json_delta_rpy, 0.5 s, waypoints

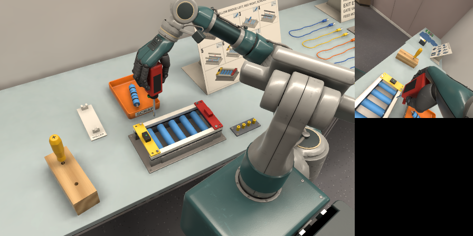R 501 -98 240, -7 0 -100, 9 100 0, 37, tips 16 24 124, 22 74 125, 4 76 126, -13 73 122, -27 74 110. Base. Camera -61 294 865, 50 -43 -75, -61 -79 6

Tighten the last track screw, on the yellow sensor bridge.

{"arm": {"position": {"x": 7.4, "y": 48.6, "z": -4.3}, "rotation": {"roll": 0.2, "pitch": 0.1, "yaw": -5.0}, "grip": 0.23, "thumb": {"thumb_x": -1.7, "thumb_y": 27.0, "thumb_z": -9.0}, "index": {"index_x": -0.1, "index_y": -12.8, "index_z": -2.8}, "middle": {"middle_x": -0.5, "middle_y": -9.1, "middle_z": -2.5}, "ring": {"ring_x": 0.1, "ring_y": -6.4, "ring_z": -0.8}, "little": {"little_x": 0.1, "little_y": 0.7, "little_z": 0.0}}, "base": {"forward": -0.1, "left": 0.1, "turn_left": 0.0}}
